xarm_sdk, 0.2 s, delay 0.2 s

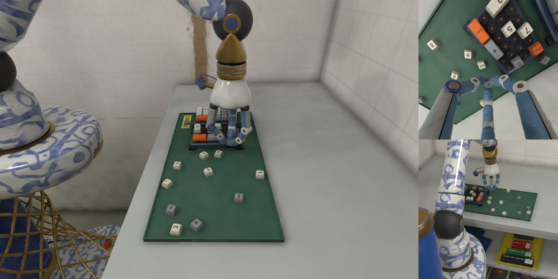R 580 -6 61, -1 -1 -100, 95 32 -1, 15, tips 0 -16 147, 13 7 147, -13 7 147. Base. Camera 554 -497 372, -4 84 -54, 100 3 -3
arm.set_servo_cartesian([580.2, -5.9, 60.9, -179.4, 0.5, 108.6])
arm.set_gripper_position(87)
arm.move_thumb(0.0, -15.7, 146.6)
arm.move_index(13.1, 7.5, 146.8)
arm.move_middle(-13.2, 7.4, 147.0)
base.move(0.0, 0.0, 0.0)

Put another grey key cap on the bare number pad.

arm.set_servo_cartesian([571.1, 62.9, 60.6, -179.5, -0.2, 130.2])
arm.set_gripper_position(2)
arm.move_thumb(0.0, -13.3, 145.5)
arm.move_index(8.8, 5.0, 144.7)
arm.move_middle(-8.8, 4.9, 144.8)
